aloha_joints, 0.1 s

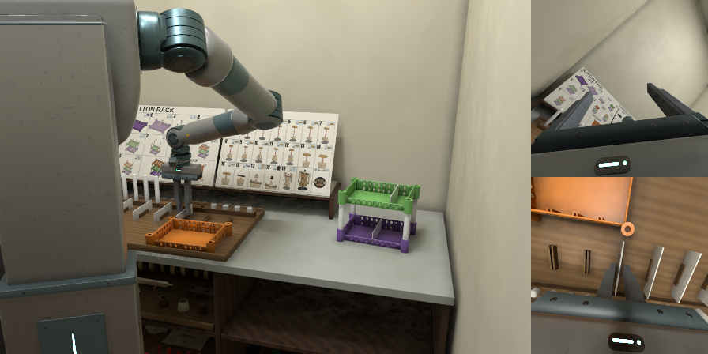R joints 55 40 -84 90 -117 73 82, 574 -257 37, 0 0 -100, 49 87 0, 20. L joints -8 21 -24 121 -19 9 93, 525 68 347, 75 -56 37, -57 -25 78, 128. Torso joints 832. Base. Camera -1023 -166 624, 93 -22 -28, -23 -97 0
[-0.148, 0.361, -0.413, 2.118, -0.326, 0.157, 1.621, 1.00, 0.956, 0.703, -1.470, 1.574, -2.051, 1.280, 1.435, 0.16, 0.832, 0.000, 0.000, 0.000]

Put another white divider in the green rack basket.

[-0.149, 0.360, -0.413, 2.118, -0.326, 0.158, 1.621, 1.00, 0.949, 0.700, -1.471, 1.566, -2.057, 1.271, 1.434, 0.16, 0.832, 0.000, 0.000, 0.000]
